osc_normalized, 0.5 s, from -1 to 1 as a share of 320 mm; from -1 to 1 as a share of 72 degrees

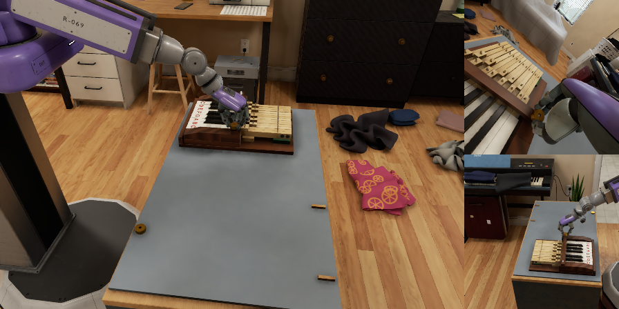R 599 121 101, -1 0 -100, 100 0 -1, 16, tips 14 32 122, 24 63 123, 6 63 123, -8 28 65, -17 31 57. Base. Camera 699 -758 663, -9 79 -61, 99 12 0

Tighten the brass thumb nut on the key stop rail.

[0.002, 0.001, -0.001, 0.004, -0.007, -0.730, 0.97, 0.000, 0.000, 0.000, 0.000, 0.000, 0.000, 0.000, 0.000, 0.000, 0.000, 0.000, 0.000, 0.000, 0.000, 0.000, 0.000, 0.000, 0.000]
